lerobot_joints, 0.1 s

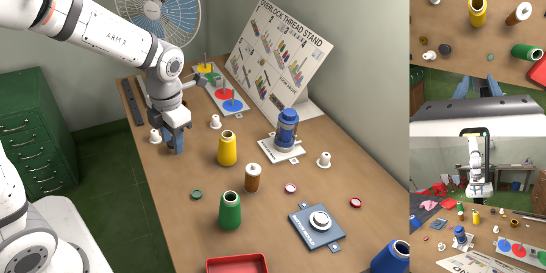R joints -10 5 128 0 48 9, 424 63 172, 0 0 -100, 0 -100 0, 42. Torso joints 472. Camera 166 -416 701, 43 58 -69, 78 -62 -4
{"j1.pos": -9.7, "j2.pos": 5.0, "j3.pos": 127.5, "j4.pos": 0.4, "j5.pos": 47.7, "j6.pos": 9.3, "grip.pos": 38, "t1.pos": 472.2}

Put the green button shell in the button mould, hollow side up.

{"j1.pos": -4.7, "j2.pos": 9.8, "j3.pos": 128.7, "j4.pos": 0.1, "j5.pos": 41.3, "j6.pos": 5.1, "grip.pos": 38, "t1.pos": 472.2}
